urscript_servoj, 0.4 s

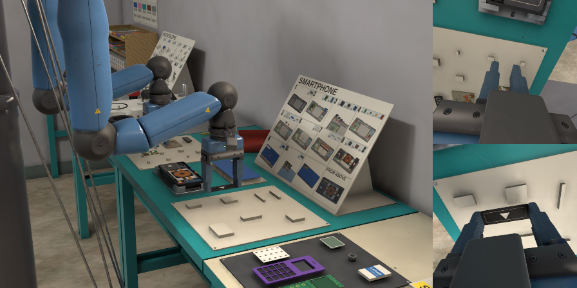R joints -3 -7 115 -1 -108 -87, 386 -204 56, 0 -1 -100, 100 0 0, 72. L joints -12 -11 121 0 -110 -78, 349 159 68, 0 0 -100, -100 0 0, 20. Torso joints 702. Base. Camera -170 -1396 585, 39 87 -31, 91 -41 0
servoj([-0.0478, -0.1217, 2.0015, -0.0132, -1.8815, -1.5245]) # right
rq_move(59) # right
servoj([-0.2072, -0.1998, 2.1118, 0.0008, -1.9155, -1.3649]) # left
rq_move(200) # left
set_torso([0.702])
set_base([0.000, 0.000, 0.0000])

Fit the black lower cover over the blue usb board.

servoj([-0.3733, -0.1347, 2.0100, -0.0048, -1.8803, -1.1960]) # right
rq_move(66) # right
